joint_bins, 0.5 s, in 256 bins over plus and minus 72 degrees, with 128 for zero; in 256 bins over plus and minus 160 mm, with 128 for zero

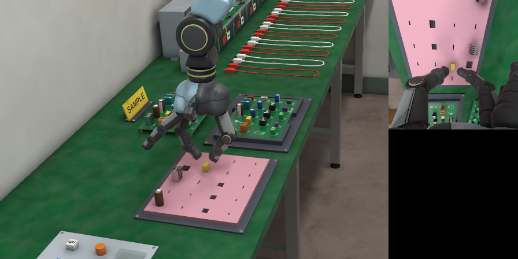R joints -41 35 -14 117 15 27 5, 578 286 50, 5 1 -100, 98 19 5, 17, tips 0 -22 176, 30 124 157, 0 19 178, -30 125 157. Torso joints 473. Camera -110 1329 736, 50 -74 -45, -85 -52 -9

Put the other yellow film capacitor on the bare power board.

128 129 128 128 128 127 128 29 128 128 128 128 128 128 128 128 128 128 128 128 128
